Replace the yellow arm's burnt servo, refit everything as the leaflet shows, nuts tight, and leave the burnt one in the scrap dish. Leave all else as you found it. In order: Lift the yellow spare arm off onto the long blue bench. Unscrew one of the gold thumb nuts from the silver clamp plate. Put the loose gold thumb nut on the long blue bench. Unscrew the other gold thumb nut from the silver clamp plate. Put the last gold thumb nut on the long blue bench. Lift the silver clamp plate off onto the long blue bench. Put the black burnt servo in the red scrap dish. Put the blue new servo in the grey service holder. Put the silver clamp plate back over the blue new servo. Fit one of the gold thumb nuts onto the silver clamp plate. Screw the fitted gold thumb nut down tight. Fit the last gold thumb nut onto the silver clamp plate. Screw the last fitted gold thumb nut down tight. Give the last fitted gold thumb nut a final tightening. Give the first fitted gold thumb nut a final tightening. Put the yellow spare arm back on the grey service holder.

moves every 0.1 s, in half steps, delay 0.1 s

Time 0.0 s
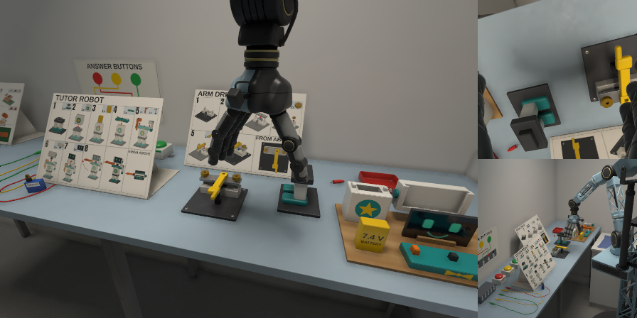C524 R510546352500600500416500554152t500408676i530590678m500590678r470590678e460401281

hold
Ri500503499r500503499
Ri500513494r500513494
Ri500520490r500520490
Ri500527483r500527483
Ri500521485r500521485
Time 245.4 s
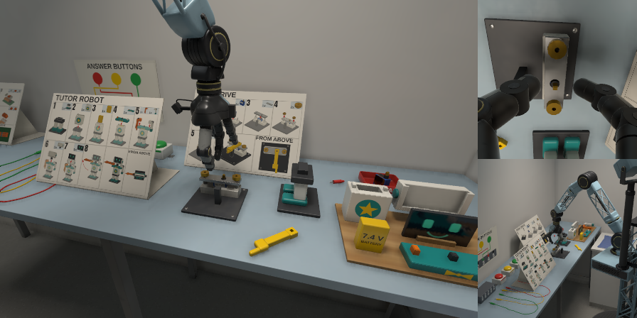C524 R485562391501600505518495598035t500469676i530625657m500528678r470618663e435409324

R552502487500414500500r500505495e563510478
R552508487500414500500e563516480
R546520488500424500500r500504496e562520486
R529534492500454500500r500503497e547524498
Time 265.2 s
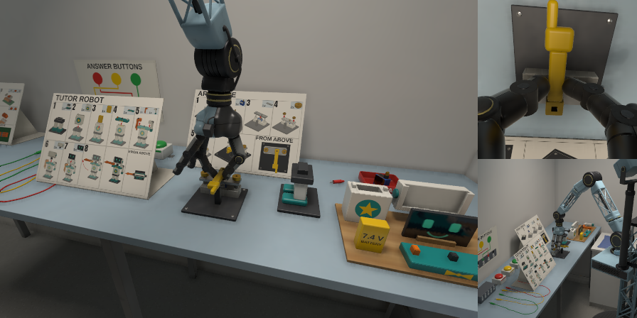C524 R488568382497600499403498523012t500480675i530608670m500515678r470595677e454411316

R500504498
R500504500
R500506500
R500508500
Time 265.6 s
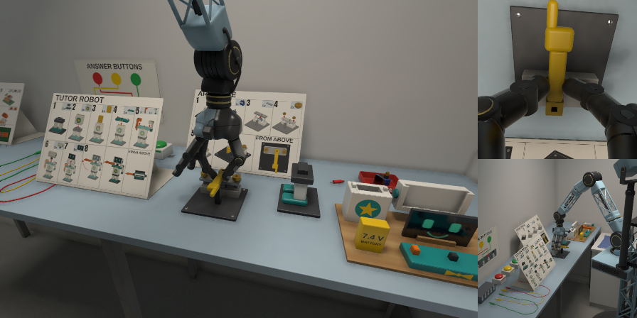C524 R488569382497600499403497523012t500480675i530608670m500515678r470595677e454412316

R502510500
R502510500
R500508500
R498508500
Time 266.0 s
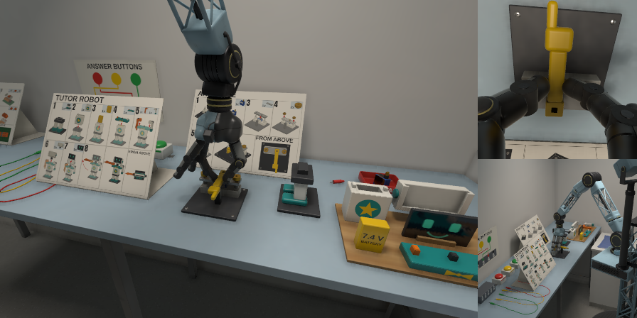C524 R488570382497600499403497523012t500480675i530608670m500515678r470595677e455412317

R498506500
hold
R500502498
hold
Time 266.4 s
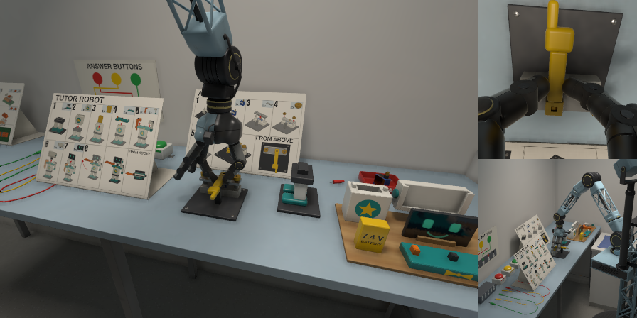C524 R488571382497600499403497523012t500480675i530608670m500515678r470595677e455413317

hold
Rt500508497m500487495
Rt500503499m500496498
Rt500499500m500501500
hold
Rt500499500
Rt500499500m500501500
Rt500497500m500503500
Rt500492500i500505496m500509500r500510495
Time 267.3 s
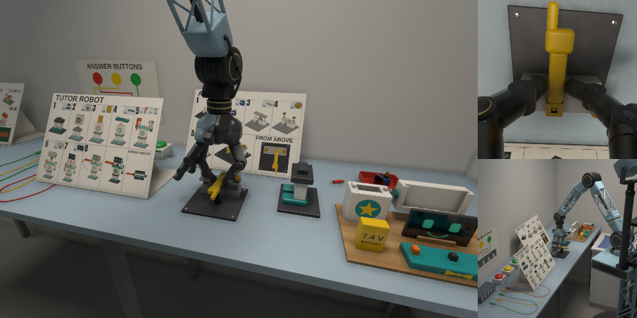C524 R488572382497600499403497523017t500477676i530608670m500518678r470595677e455413317

Rt500490500i500509494m500511500r500517491
Rt500489500i500510493m500512500r500521487
Rt500489500i500511491m500511500r500518487
Rt500488500i500508493m500511500r500512491
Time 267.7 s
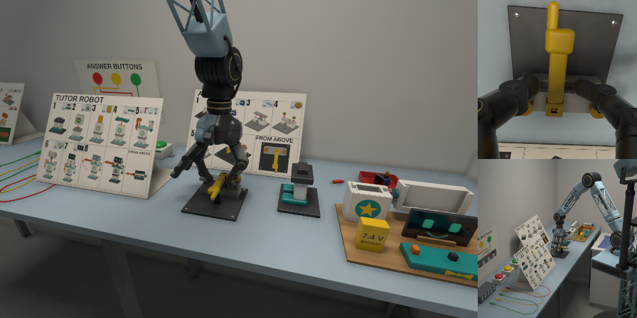C524 R488572382497600499403497523040t500467676i530618663m500530678r470613666e455413317

Rt500488500i500505496m500511500r500508494
Rt500489500i500505496m500511500
Rt500493500i500504496m500507500r500502498
Rt500497500
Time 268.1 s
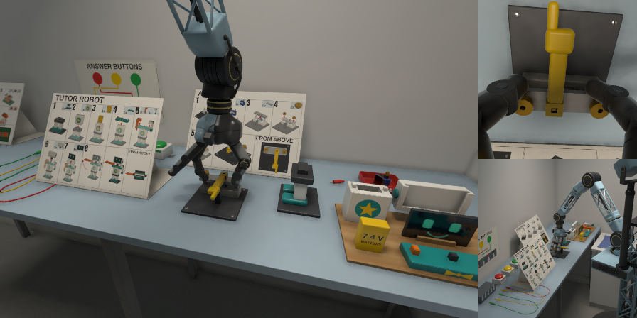C524 R488572382497600499403497523066t500454676i530623659m500543678r470623659e455413317

Ri500503497
Rr500503497
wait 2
R500496500
R500480500
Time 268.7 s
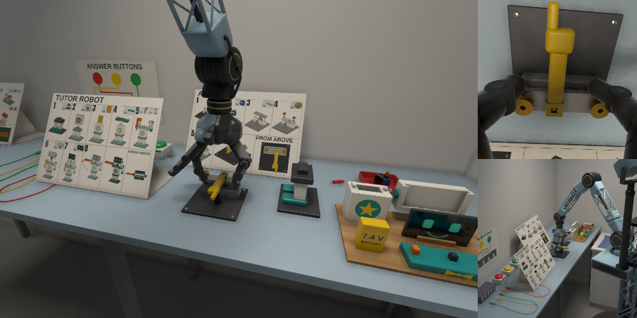C524 R488572382497600499403497523069t500453676i530622659m500545678r470622659e455413317

R498460498
R495438489
R491422479500502498500
R485418460
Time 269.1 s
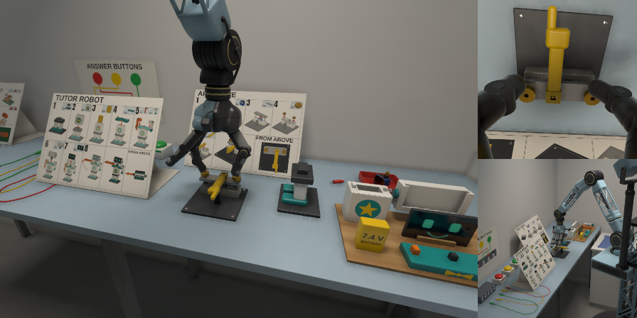C524 R487562381497600500403498524069t500453676i530622659m500545678r470622659e452409313

R479422445500502498500
R478432439
R478442441498502498500
R482456453
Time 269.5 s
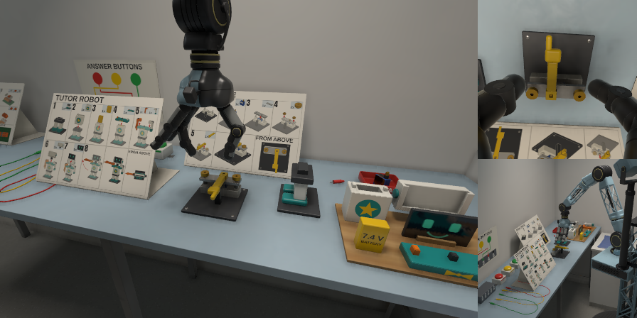C524 R483546369499600501403499525069t500453676i530622659m500545678r470622659e442398299

R488470470
R494486485
R499496496500500500500
hold
